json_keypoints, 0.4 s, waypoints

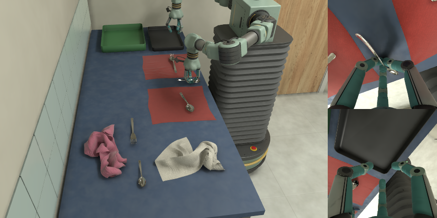R 420 -270 119, 1 0 -100, -100 1 -1, 49, tips 0 -33 146, 28 16 146, -28 16 146. L 413 214 15, 0 0 -100, 0 -100 0, 0, tips 0 9 144, 6 -1 145, -5 -1 145. Base. Camera 747 1569 874, -11 -79 -61, -99 13 0
{"right": {"points": [419.7, -270.9, 238.9, 455.0, -270.5, 119.1, 385.6, -270.2, 118.7], "thumb": [0.0, -32.5, 146.3], "index": [28.3, 16.5, 146.4], "middle": [-28.3, 16.3, 146.5]}, "left": {"points": [412.2, 213.9, 134.9, 412.6, 204.3, 14.9, 412.7, 224.3, 15.0], "thumb": [0.0, 9.0, 144.3], "index": [5.5, -1.2, 145.2], "middle": [-5.3, -1.1, 145.1]}, "base": [0.0, 0.0, 0.000]}

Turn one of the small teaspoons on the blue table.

{"right": {"points": [419.6, -271.2, 238.9, 454.9, -270.7, 119.1, 385.5, -270.4, 118.7], "thumb": [0.0, -32.6, 146.1], "index": [28.3, 16.7, 146.3], "middle": [-28.2, 16.7, 146.4]}, "left": {"points": [413.0, 211.6, 134.7, 413.3, 201.9, 14.7, 413.4, 221.9, 14.8], "thumb": [0.0, 9.8, 146.7], "index": [3.3, -2.1, 146.3], "middle": [-3.3, -2.2, 146.1]}, "base": [-0.1, 0.0, 0.000]}
